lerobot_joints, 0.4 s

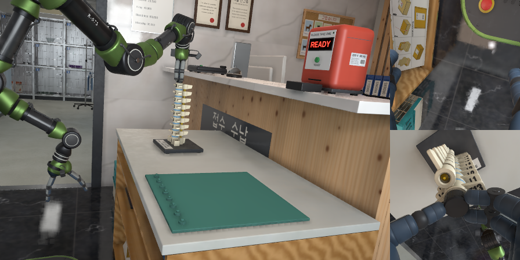R joints -36 50 73 20 -88 154, 611 209 1040, -1 -1 -100, -38 -92 1, 18, tips 0 -18 128, 12 18 130, -12 16 130. L joints 4 -33 92 0 -85 0, 166 227 548, 24 2 -97, -97 -7 -24, 126, tips 0 75 145, 12 -74 147, -12 -74 147. Torso joints 583. Base. Camera 172 -1076 1118, 38 90 -21, 93 -36 9
{"right_j1.pos": -36.0, "right_j2.pos": 50.0, "right_j3.pos": 72.5, "right_j4.pos": 19.6, "right_j5.pos": -87.6, "right_j6.pos": 153.9, "right_grip.pos": 14, "right_thumb_x.pos": 0.0, "right_thumb_y.pos": -18.1, "right_thumb_z.pos": 128.4, "right_index_x.pos": 11.5, "right_index_y.pos": 18.2, "right_index_z.pos": 130.3, "right_middle_x.pos": -11.5, "right_middle_y.pos": 16.3, "right_middle_z.pos": 130.1, "left_j1.pos": 3.8, "left_j2.pos": -33.4, "left_j3.pos": 92.3, "left_j4.pos": 0.2, "left_j5.pos": -84.6, "left_j6.pos": 0.4, "left_grip.pos": 100, "left_thumb_x.pos": 0.0, "left_thumb_y.pos": 75.2, "left_thumb_z.pos": 145.4, "left_index_x.pos": 11.5, "left_index_y.pos": -74.1, "left_index_z.pos": 146.5, "left_middle_x.pos": -11.5, "left_middle_y.pos": -74.1, "left_middle_z.pos": 146.5, "t1.pos": 583.3, "forward.pos": 0.0, "left.pos": 0.0, "turn_left.pos": 0.0}

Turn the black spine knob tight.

{"right_j1.pos": -34.1, "right_j2.pos": 53.3, "right_j3.pos": 65.9, "right_j4.pos": 33.2, "right_j5.pos": -94.7, "right_j6.pos": 131.2, "right_grip.pos": 18, "right_thumb_x.pos": 0.0, "right_thumb_y.pos": -19.2, "right_thumb_z.pos": 127.4, "right_index_x.pos": 11.5, "right_index_y.pos": 21.3, "right_index_z.pos": 129.4, "right_middle_x.pos": -11.5, "right_middle_y.pos": 19.9, "right_middle_z.pos": 130.0, "left_j1.pos": 3.8, "left_j2.pos": -33.4, "left_j3.pos": 92.2, "left_j4.pos": 0.2, "left_j5.pos": -84.6, "left_j6.pos": 0.4, "left_grip.pos": 100, "left_thumb_x.pos": 0.0, "left_thumb_y.pos": 75.2, "left_thumb_z.pos": 145.4, "left_index_x.pos": 11.5, "left_index_y.pos": -74.1, "left_index_z.pos": 146.5, "left_middle_x.pos": -11.5, "left_middle_y.pos": -74.1, "left_middle_z.pos": 146.5, "t1.pos": 583.4, "forward.pos": -0.1, "left.pos": -0.1, "turn_left.pos": 0.0}
